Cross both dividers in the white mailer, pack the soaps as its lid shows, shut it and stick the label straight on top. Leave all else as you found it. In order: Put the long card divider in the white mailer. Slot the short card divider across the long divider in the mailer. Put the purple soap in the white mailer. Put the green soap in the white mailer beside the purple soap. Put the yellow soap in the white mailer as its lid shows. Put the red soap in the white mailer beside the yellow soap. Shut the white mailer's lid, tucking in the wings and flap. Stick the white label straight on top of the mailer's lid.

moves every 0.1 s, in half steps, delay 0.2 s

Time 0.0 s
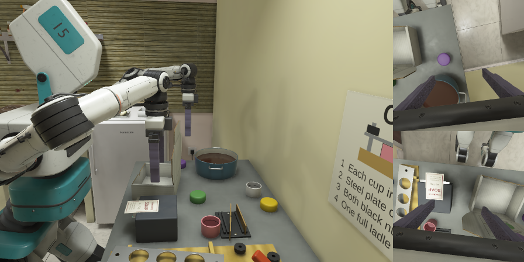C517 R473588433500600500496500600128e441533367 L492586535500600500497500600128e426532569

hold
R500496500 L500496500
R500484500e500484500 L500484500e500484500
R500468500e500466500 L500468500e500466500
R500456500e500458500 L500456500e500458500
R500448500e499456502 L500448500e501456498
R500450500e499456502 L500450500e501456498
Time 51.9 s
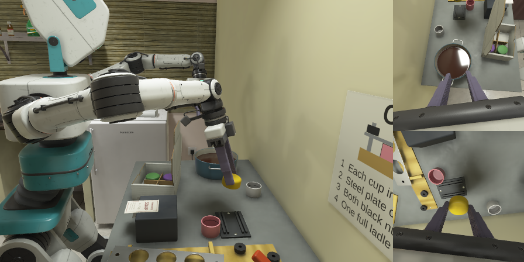C517 R523590424527596494524500597051e461522364 L511569530513589457404500472040e428514569

R389498480503492514500e459502452
R386500488502494513500
R385500497502494513500
R388502508500492512500
R394504521499492509500
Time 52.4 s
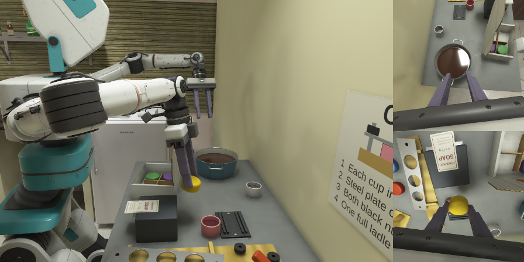C517 R492589419518598497518500598051e450524350 L510569530513589457404500472040e428514569

R418506551500492500500e517480522
R446510579501492491500e543462561
R478512599499494483500e564454596
R503512609499494478500e567458617
R512514612500494477500e559466626
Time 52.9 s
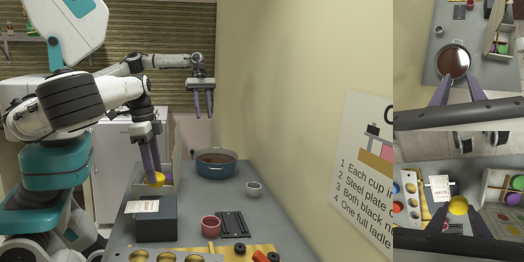C517 R471591432520598498511500599051e458517362 L510569530513589457404500472040e428514569

R515512607500494477500e545474627
R513508587501494482500e528484605
R509506563501496487500
R504504533
R501502510
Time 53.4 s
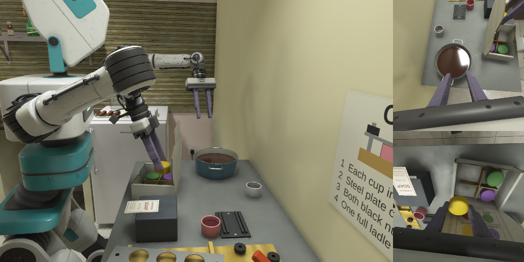C517 R474594458539592497506501600051e469510393 L511569530513589457404500472040e427514569

hold
hold
R503520499
R505544499
R508562498
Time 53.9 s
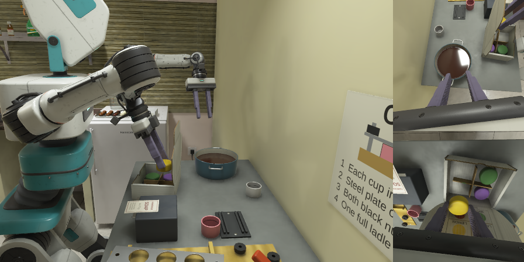C517 R474595461541591498505500600051e470511394 L510569530513589457404500472040e428514569

R507570500
R504568500
R500560500
R500544500
R500530500500500500510
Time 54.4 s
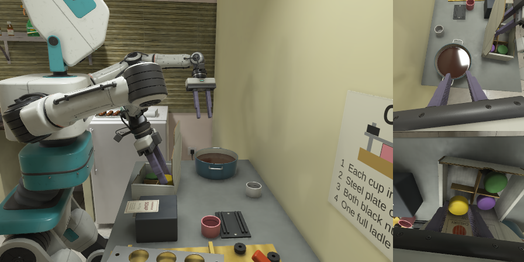C517 R476612461540591498505500600051e474522398 L511569530513589457404500472040e427514569

R498516499500500500505
hold
hold
hold
hold
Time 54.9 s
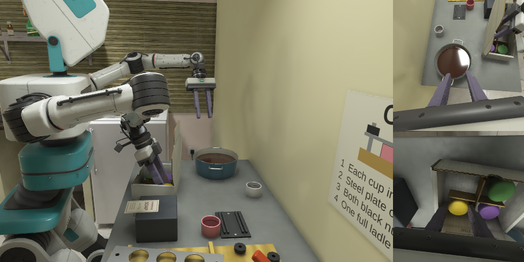C517 R475618460541591498505500600056e475524399 L510569530513589457404500472040e427514569

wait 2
R495484501e495486504
R487466502e492472502
R476444502
R468424499500500500518
R467412489
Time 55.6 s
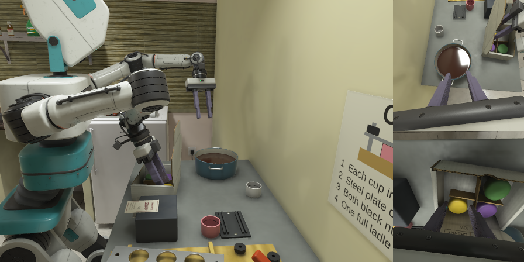C517 R473613461541591498505500600056e473519399 L511569530513589457404500472040e428514569

R472408476499500502500
R493414454500500504500
R511424432500500507500
R520432419500500507500
R523438416499500506500e445506386
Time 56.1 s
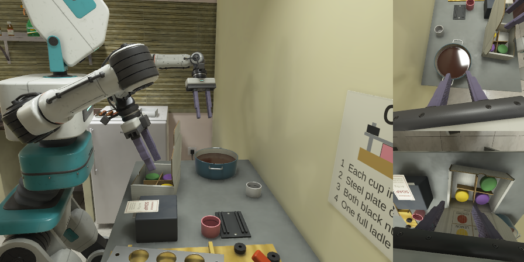C517 R468589453539592499505499600074e465509382 L510569530513589457404500472040e427514569

R524452409499500506500e440520390
R526470402498502508500e440540394
R527492397498502508500e440554406
R527508397499500506500e434564412
R527520397499500506500
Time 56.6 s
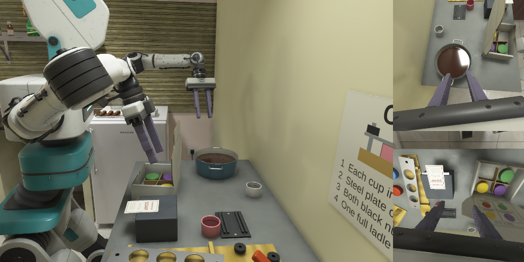C517 R474576428533595499505499600074e448518351 L510569530513589457404500472040e427514569

R527530397499502506500
R528534398499502506500
R528534398497502505500
R528532398497500505500
R527532397497500505500
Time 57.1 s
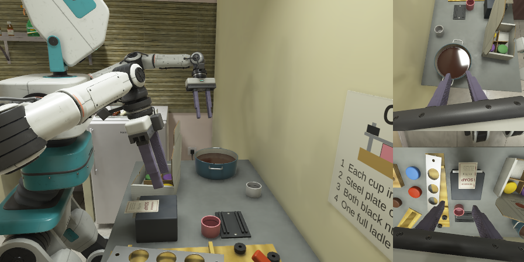C517 R481583400526596500505499600074e428537334 L511569530513589457404500472040e427514569

R527532397500502504500
R528532398500502504500
R527532400497500505500
R526534402497500505500e478518498
R524548414500500504500e482520499
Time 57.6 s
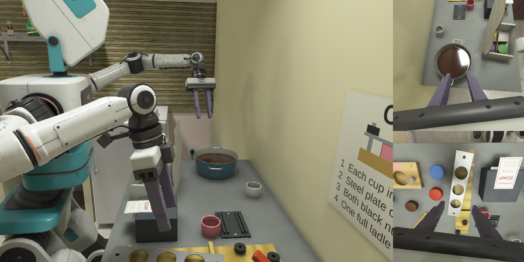C517 R488591372521598500505499600074e415546330 L510569530513589457404500472040e427514569

R519560432498500503500
R512560461
R505550484
R500528496
R500508500
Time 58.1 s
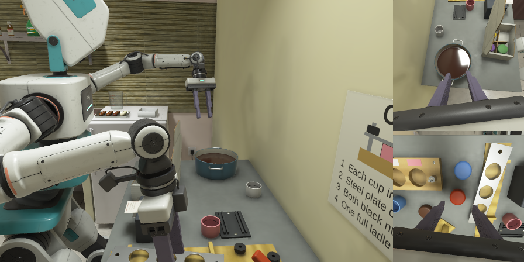C517 R493606354517599500505500600074e411549329 L511569530513589457404500472040e427514569

hold
hold
R502512501500500500494
R500526500
R500536500
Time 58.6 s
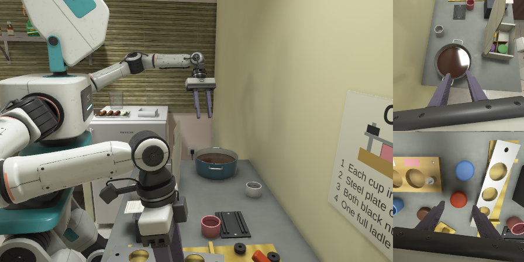C517 R493608354518598499505500600074e411549329 L510569530513589457404500472040e427514569

R500538500
R500532500
R500526500
R500516500
R500508500
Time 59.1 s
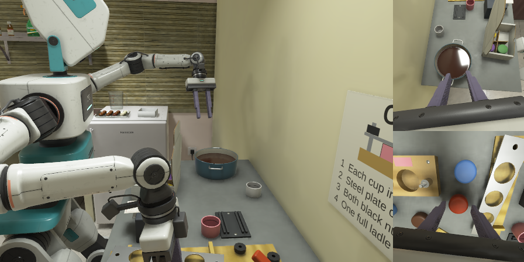C517 R493617354517598499505500600068e411548329 L511569530513589457404500472040e427514569

hold
hold
R500500500500500500471
hold
hold
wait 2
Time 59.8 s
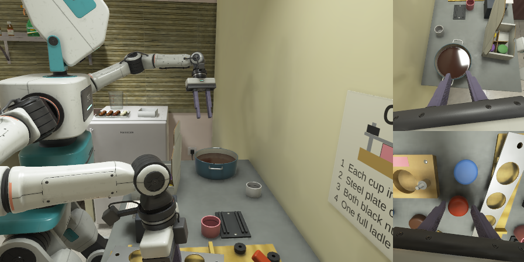C517 R493619354517598499505500600068e411548329 L511569530513589457404500472040e427514569

hold
hold
hold
R500484500
R500464500
R499440502
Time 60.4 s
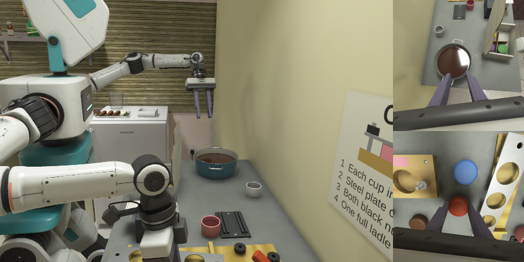C517 R493618354517598499505500600052e411548329 L511569530513589457404500472040e427514569

R498420503
R497408512
R491410530e519498504
R481434559
R474460582
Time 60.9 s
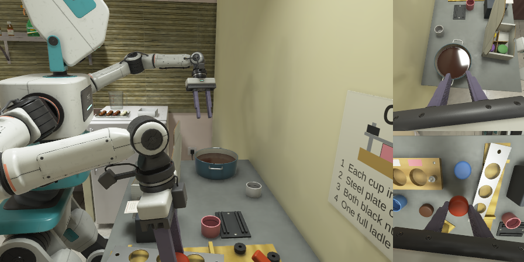C517 R492596357518598499505500600052e413548330 L510569530513589457404500472040e428514569

R469478595
R468486597
R466490599
R468490600
R468490600
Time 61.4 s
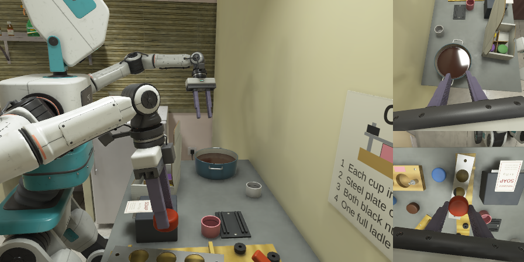C517 R484590382518598498505501600052e421542331 L511569530513589457404500472040e428514569

R467492602
R467498602e564452534
R468500600e568446546
R468502600e570446554
R467504602e573448565
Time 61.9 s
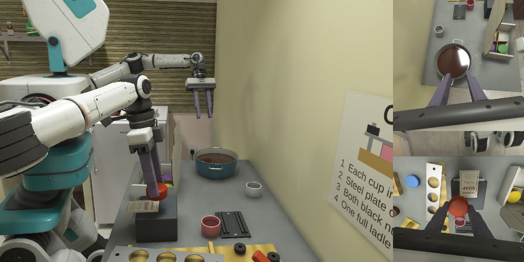C517 R475588410518598498505501600052e439530340 L511569530513589457404500472040e428514569

R467508602503502499500e574452579
R467510602e572456590
R467512602e566460600
R469514603e559466608
R470514601e550472611
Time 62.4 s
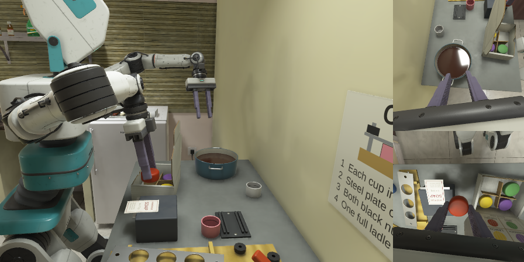C517 R465591437518598498506501600052e459516364 L511569530513589457404500472040e428514569

R470512596e539480610
R474510578e525488590
R483508555e514494562
R491504530e506498529
Re500500507
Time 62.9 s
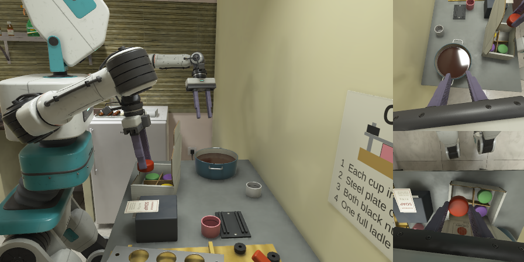C517 R458594459518598498506501600052e469511391 L511569530513589457404500472040e428514569

hold
hold
R504520500500498500500
R509544501
R510562499
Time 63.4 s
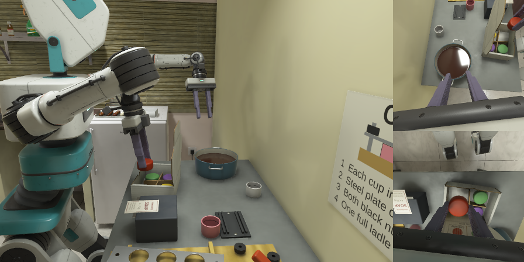C517 R458596460518598499506500600052e469512392 L510569530513589457404500472040e428514569

R510572499
R504570500
R502558501500498500500e511526516
R500544500
R500532500500500500510
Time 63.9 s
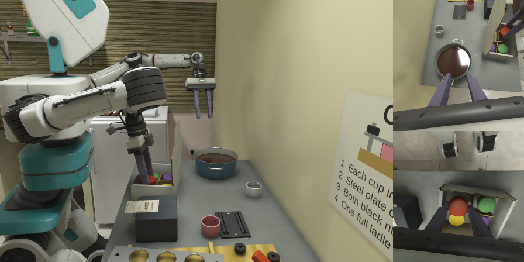C517 R460614460517598499505500600052e473522395 L511569530513589457404500472040e428514569

R500516500500500500505
hold
hold
hold
hold
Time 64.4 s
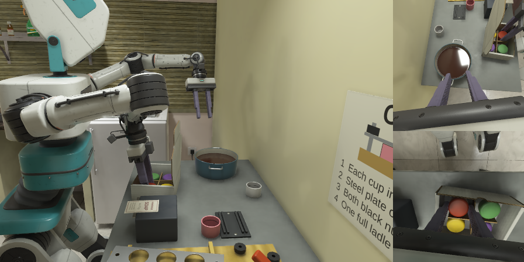C517 R460618460517598499505500600062e474524396 L510569530513589457404500472040e427514569

hold
hold
hold
R497484501 L491488511
R493466500 L481474524500502500500
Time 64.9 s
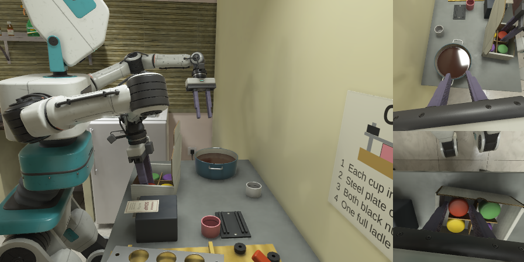C517 R460618460517598499505500600057e474524396 L511569530513589457404500472040e427514569

R488442500 L470456538500506500500
R486424503500502500460 L463448550500508500500
R491412515503506502460 L460442555500506500500
R498410531509510505460e482458491 L461444554499506502500
R514422550515518507500e487470499 L468454542499506502500
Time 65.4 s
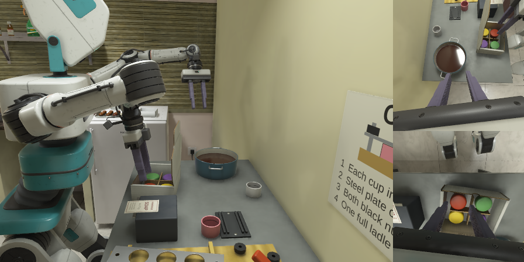C517 R457601462517599500507499600057e471515394 L502557541511589456403501476040e421510574

R529434569520524510500e493486508 L478470529
R533438578522526511460 L489486514502502501500
R533438578523528509478
R534440576523528509500
R537440574523526509500
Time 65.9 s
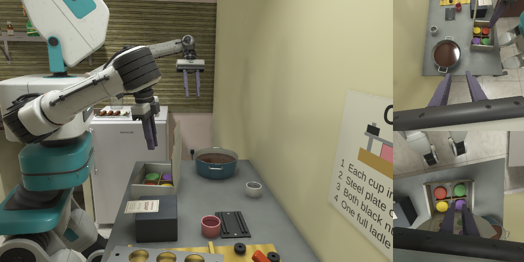C517 R464581480510598514529483594017e469510396 L497549548509589456402500479040e418509575

R542442570524526507500
R547444565525528505500
R554448558525528505500
R561450553526528504500
R568452546524528503500e500496504
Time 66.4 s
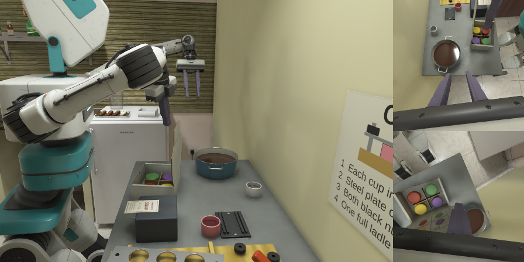C517 R476565499509594533554467578000e469509402 L497550548509589456402500479040e418509575

R574456540525526501500e499496502
R581460532526526499500
R586462524524528498500 L500500500
R592464518524528498500
R597466514524526498500
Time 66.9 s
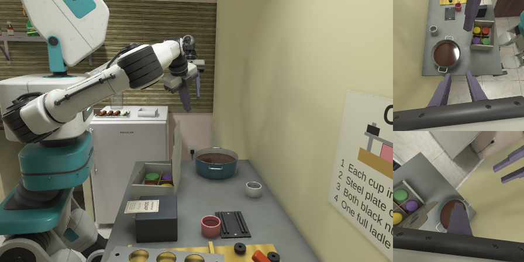C517 R498553509519584550572453551000e470510403 L497550548509589456402500479040e418508575

R602468509525526497500
R598472507524528496500
R579478505518522497500
R556484503514516497500
R529490501
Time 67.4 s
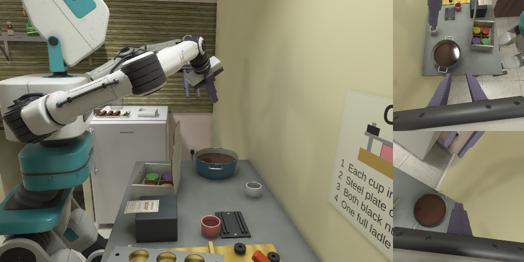C517 R523545511533572561580444522000e471514403 L497550548509589456402500479040e418508575

R509496501
hold
hold
B500500499
B500500494
B500500483
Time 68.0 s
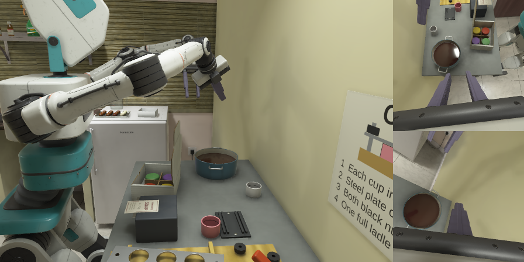C517 R527544512537570562580443517000e472514404 L497550548509589456402500479040e418508575

B500500471
R500500496 L502500497 B500500460
R500500496 B500500450
B500500441
R501500498 L501500498 B500500434
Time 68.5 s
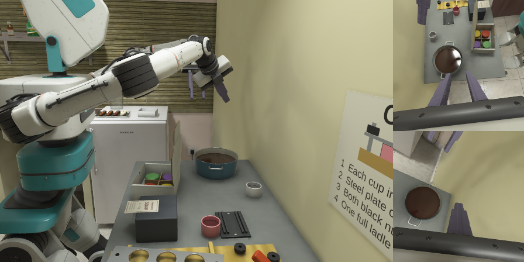C517 R531544495543570558581443509000e464514392 L506550535505589455401500490040e432508569

B500500429
R498500499500502500500 B500500426
R498500499 B500500425
R500500500500500500500 B500500426
B500500428
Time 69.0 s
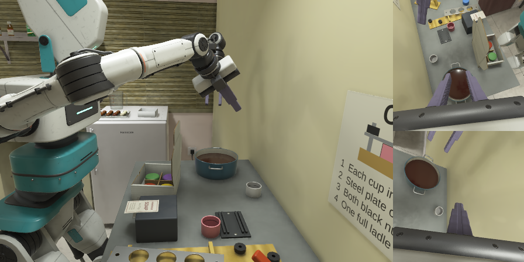C517 R535544452557569544581443486000e441514369 L520550497492589456401500517040e459508548

B500500433
B500500439
B500500447
B500500457
R501500503 B500500468
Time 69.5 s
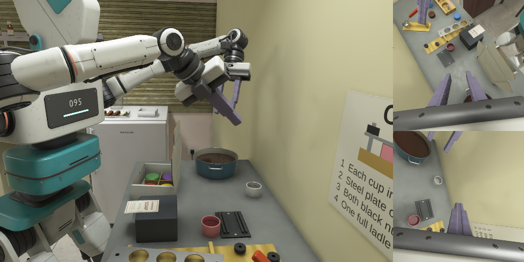C517 R527544411566569528574443466000e416514356 L524550458481589459409500541040e478508525

B500500479
L501500503 B500500490
R502500504 L500500504 B496500504
B487500520
B476499535
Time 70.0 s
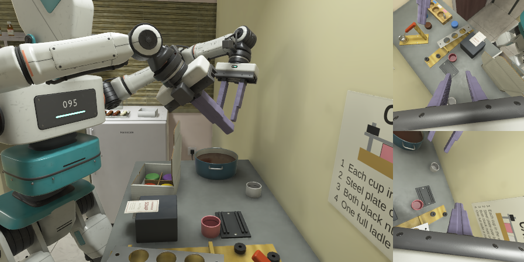C517 R522544397569569522571443459000e409514354 L523550445478589461413500549040e481508518

R497494505 L497496505 B467498547
R498496503 L498496503 B460498558
R499498502500498500500 B456498565
L500500504 B454497569
L499500502 B454497568
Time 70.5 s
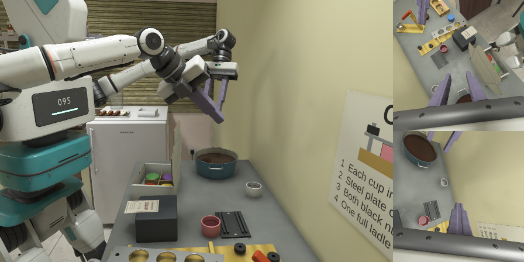C517 R516544431564570533577443472000e412514370 L509550478485589458406500534040e451508545

R498500499 B457497564
B462498556
B469499545
R502502497 L502500497 B478499532
R503502495 B489499517
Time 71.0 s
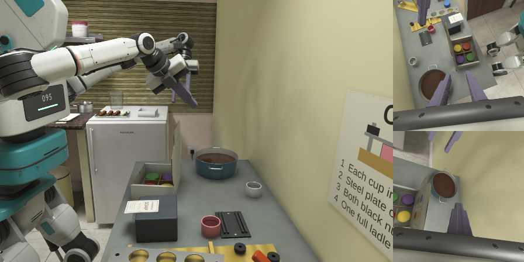C517 R496544475553570548582443492000e411514390 L479549519496589455400500510040e409509570

L503502495
R505504496 L505504496
R501502498
hold
R497498501500502500500
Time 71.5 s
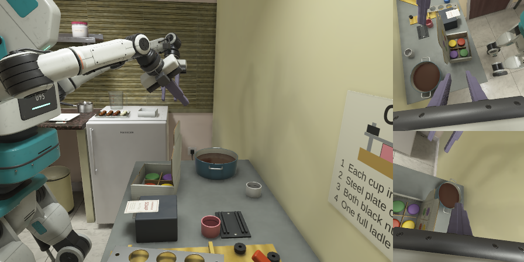C517 R493544481551570550582443496000e411514391 L473550524497589455400500506040e404508571

hold
hold
hold
R500518500 L507512488
R502540501500498500500 L518526474
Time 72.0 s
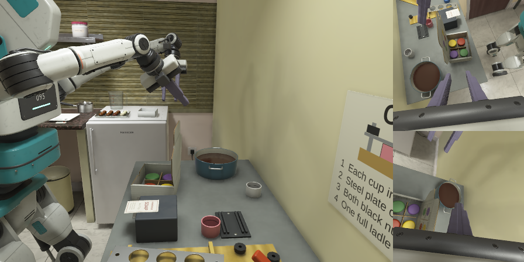C517 R492544481552570550582443495000e410514391 L473550525497589455400500506040e404508571

R504556500 L531542456
R502562501 L538552444
R500556500 L540558440
R500544500 L539556442498498499500
R500526500 L532546454
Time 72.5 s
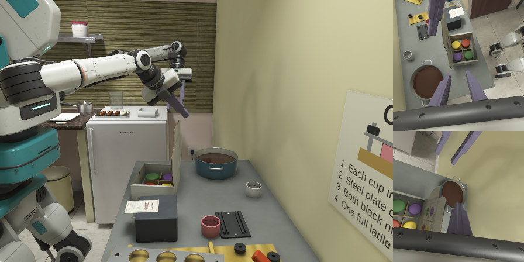C517 R492558482551570550582443496000e412520389 L481561512497589455400500506040e412514562

L521532468
L512514484
hold
hold
hold
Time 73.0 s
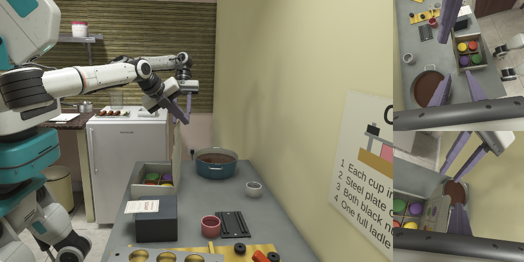C517 R492561482551570550582443496000e412522388 L486569505498589454400500505040e416518555

L500500500
L499504497
R493500500 L499518490
R488500500500498500500 L500536481
R491500499 L498548476
L499552474
